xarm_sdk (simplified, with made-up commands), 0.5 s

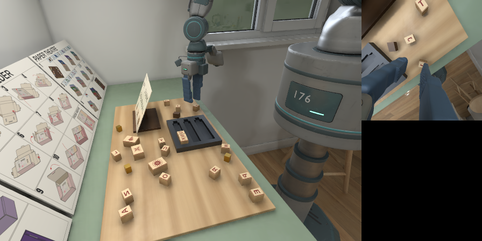R 349 -330 71, 1 0 -100, -97 -26 -1, 34. Base. Camera 768 242 381, -44 -74 -51, -84 53 -4
arm.set_servo_cartesian([349.4, -329.9, 70.9, -179.4, 0.1, -75.2])
arm.set_gripper_position(319)
base.move(0.0, 0.0, 0.0)

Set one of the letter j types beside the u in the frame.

arm.set_servo_cartesian([333.6, -345.8, 64.7, -179.8, -0.1, -70.4])
base.move(0.0, 0.1, 0.0)
